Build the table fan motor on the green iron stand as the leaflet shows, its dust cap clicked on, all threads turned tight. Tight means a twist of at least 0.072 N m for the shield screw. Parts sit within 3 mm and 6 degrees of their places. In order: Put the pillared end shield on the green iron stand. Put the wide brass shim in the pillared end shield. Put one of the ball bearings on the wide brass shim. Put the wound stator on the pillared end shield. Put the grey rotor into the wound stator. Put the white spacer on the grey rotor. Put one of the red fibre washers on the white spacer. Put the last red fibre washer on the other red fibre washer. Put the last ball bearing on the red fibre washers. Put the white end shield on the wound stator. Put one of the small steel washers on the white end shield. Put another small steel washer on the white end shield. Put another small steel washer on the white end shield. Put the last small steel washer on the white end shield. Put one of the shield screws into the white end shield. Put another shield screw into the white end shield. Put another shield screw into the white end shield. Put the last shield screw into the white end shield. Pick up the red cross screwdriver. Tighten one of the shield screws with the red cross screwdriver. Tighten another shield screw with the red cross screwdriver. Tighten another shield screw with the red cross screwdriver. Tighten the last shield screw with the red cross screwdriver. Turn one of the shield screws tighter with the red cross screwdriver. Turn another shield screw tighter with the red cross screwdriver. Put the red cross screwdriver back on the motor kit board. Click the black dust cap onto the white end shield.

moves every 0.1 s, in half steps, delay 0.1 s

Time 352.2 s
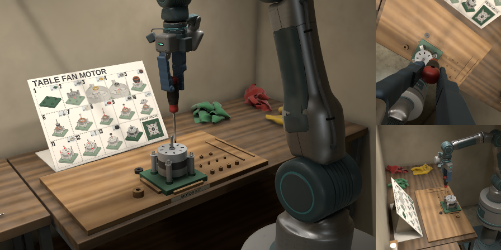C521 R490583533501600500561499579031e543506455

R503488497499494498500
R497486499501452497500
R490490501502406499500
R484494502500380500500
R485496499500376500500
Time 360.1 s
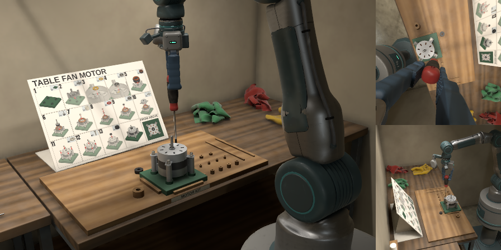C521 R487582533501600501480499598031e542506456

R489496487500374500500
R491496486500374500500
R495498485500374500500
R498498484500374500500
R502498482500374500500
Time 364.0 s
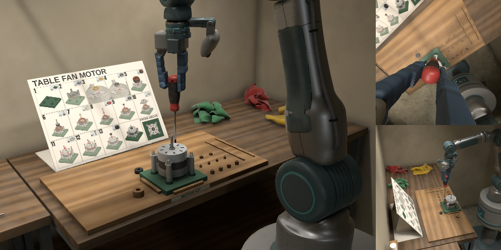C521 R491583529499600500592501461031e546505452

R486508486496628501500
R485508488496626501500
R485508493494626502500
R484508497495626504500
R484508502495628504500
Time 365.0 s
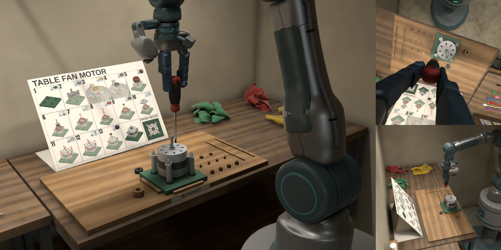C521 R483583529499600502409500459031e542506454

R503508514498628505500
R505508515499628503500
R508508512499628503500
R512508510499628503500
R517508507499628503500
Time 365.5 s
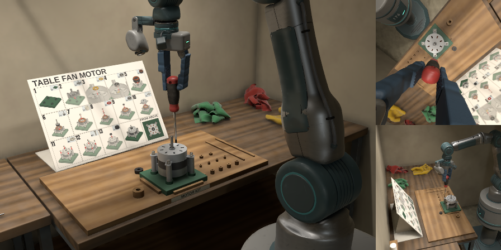C521 R484583533500600502422498562031e542506456

R518508504498626501500
R519508500498626501500
R520508497497628499500
R519510493497628499500
R517510489497620499500
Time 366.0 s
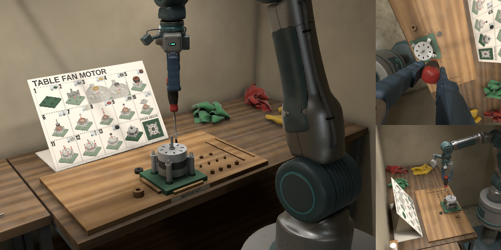C521 R488583534500600502509498600031e543506456

R511508490497578499500
R506508494497534499500
hold
hold
R502500495
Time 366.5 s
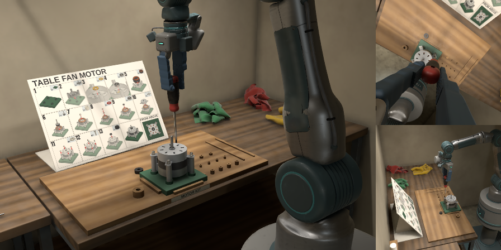C521 R490583533500600501562499579031e544506455

R501494496497492499500
R496490499499450498500
R490488501499406498500
R485492501501380497500
R484496497502376499500
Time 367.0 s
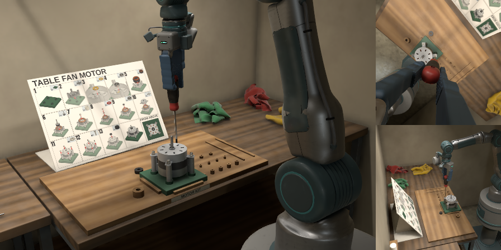C521 R489582533501600501534499594031e543506455

R485498495500374500500
R488498491500374500500
R490498489500374500500
R491496486500376500500
R494496483500374500500
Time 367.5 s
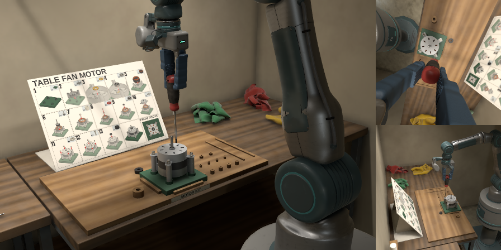C521 R485582532500600502432498573031e542506455

R498498482500374500500
R502498482500374500500
R505496483500374500500
R507498485501374497500
R510498488501374497500
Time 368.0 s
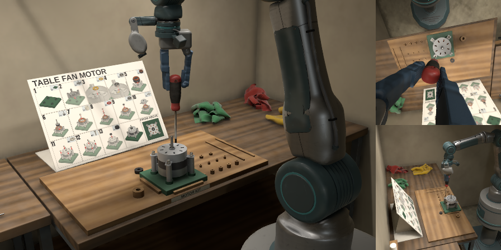C521 R484582528498600501404498472031e544505452

R513498489501374497500
R516496492499374498500
R517498494500374500500
R516498498500374500500
R516498503501374497500
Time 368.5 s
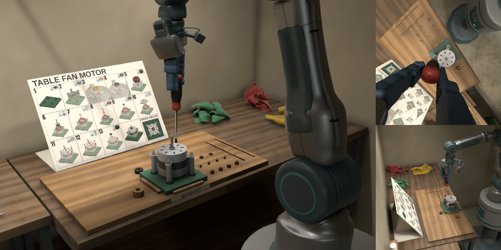C521 R487582526498600500481499402031e546504451

R515496505501374497500
R513498508501374497500
R512498510502374499500
R508498512502374499500
R505496513502374499500
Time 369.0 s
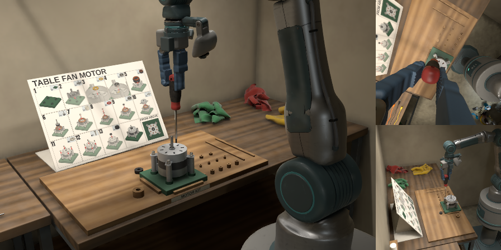C521 R490582528500600498579499439031e546505452

R501496515502374499500
R499496515502382499500
R499498509502424499500
R501498502500468500500
hold
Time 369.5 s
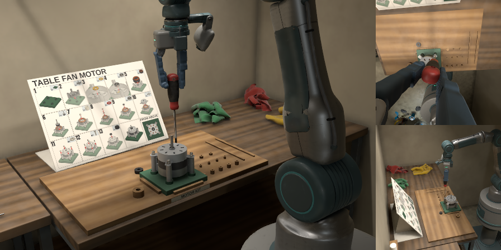C521 R491582532501600500595499531031e544505454

hold
hold
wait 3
R501502497
R499506498
R499510498
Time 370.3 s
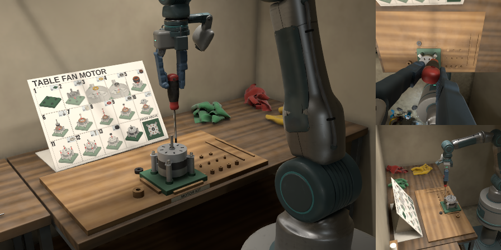C521 R491582532501600499594499534031e544505454

R501512497500506500500
R503508490501548502500
R505506485500594500500
R501506480500622500500
R497506480498626501500
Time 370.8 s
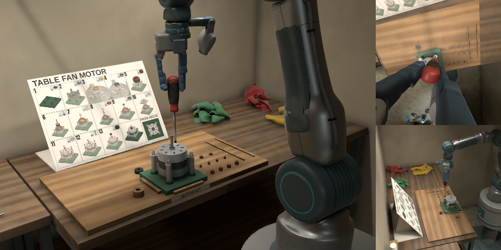C521 R491583530500600500600500504031e545505453

R493506481498626501500
R489506483496626501500
R485506486497628503500
R483506489497628503500
R483506493497628503500
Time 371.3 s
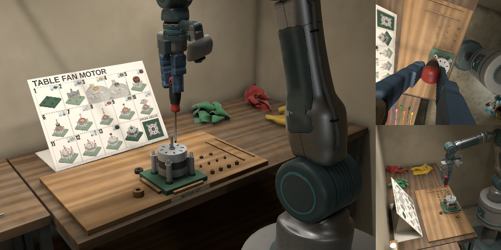C521 R489583527499600500549500413031e545504451

R482506498497626503500
R484506502499626504500
R485506505499628504500
R487506511499628504500
R490506514499628504500
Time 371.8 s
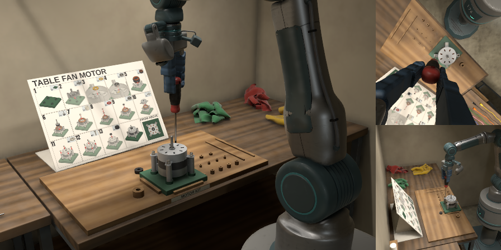C521 R485583527499600501435500424031e543505453

R495506515499626504500
R497506516499626504500
R502506516501628504500
R505506515501628504500
R509506514501628504500
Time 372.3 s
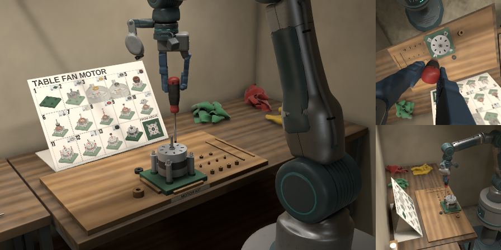C521 R483583531500600501401500512031e542506455

R511506513501628502500
R514506510501628502500
R517506505503626501500
R517506500503626501500
R518506498503628501500
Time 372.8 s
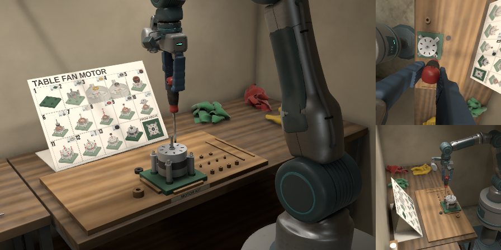C521 R486583533501600501466500594031e542506457

R518506496500628500500
R516506492500620500500
R511506494502578499500
R505506496501534497500
hold
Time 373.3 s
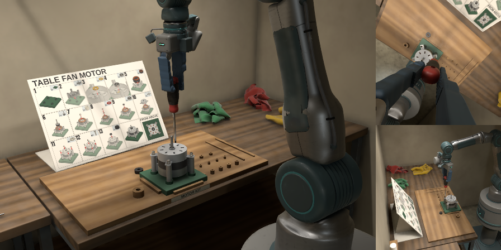C521 R490584533500600500559500581031e543506455

hold
hold
R504498499502500499500
R504490499502492499500
R498488501502452499500
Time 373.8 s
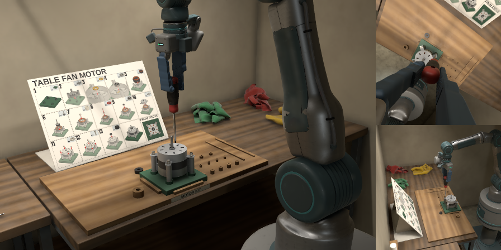C521 R490583533501600500561500579031e543506455

R492488501502406499500
R485494499501380497500
R484496497501374497500
R485498495500374500500
R489496493500376500500
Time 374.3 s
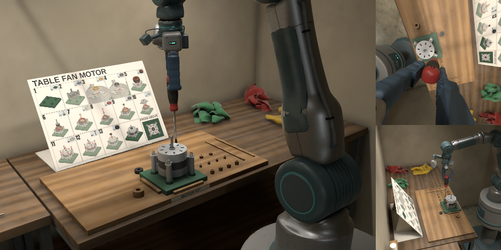C521 R487582533502600502480498598031e542506455

R492498488500376500500
R493498486500374500500
R495498485500374500500
R497496486500374500500
R501496485500374500500
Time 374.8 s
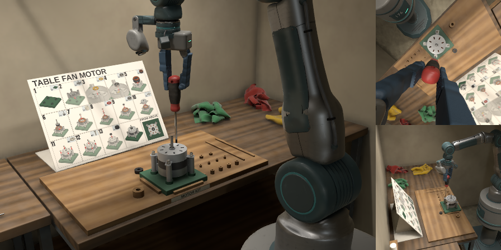C521 R484582530499600502404498527031e543506454

R503496484500374500500
R507498485501374497500
R510498486501374497500
R511498490501374497500
R514496493499374498500
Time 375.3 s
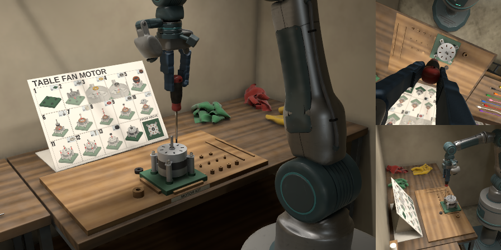C521 R485582527498600501433499426031e544505452

R515498495499374498500
R516498496500374500500
R515498501502374499500
R515496505502374499500
R513496508501374497500
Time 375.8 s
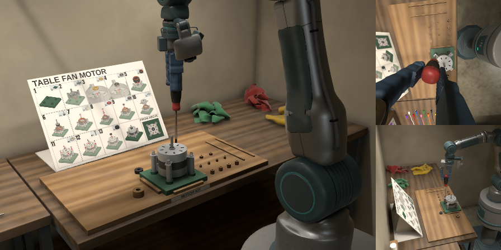C521 R489582527498600499535500406031e546504451

R512498509501374497500
R508498510502374499500
R504498511502374499500
R500496513502374499500
R498496513502382499500
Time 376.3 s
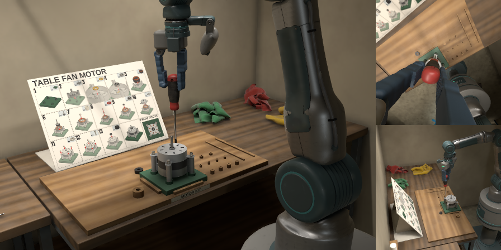C521 R491582530501600499599499489031e545505453

R498498507502424499500
R501498502500468500500
hold
hold
hold
